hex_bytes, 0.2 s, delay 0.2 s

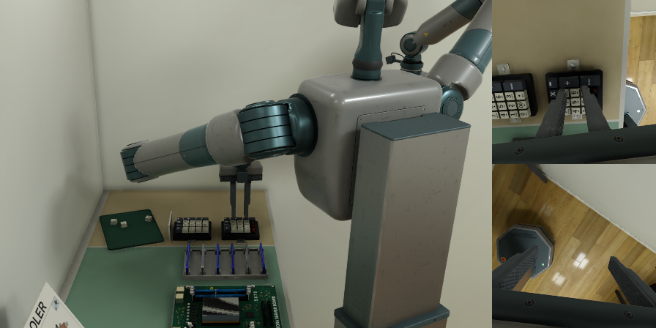R 518 568 1745, 0 100 -1, 89 0 46, 128. L -2 825 1609, 0 100 0, 99 0 14, 28. Base. Camera 889, 1 38 93, 100 -2 0

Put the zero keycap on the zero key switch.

8008008008008008000008F05FF7DB7FF800634C7F7FB802801
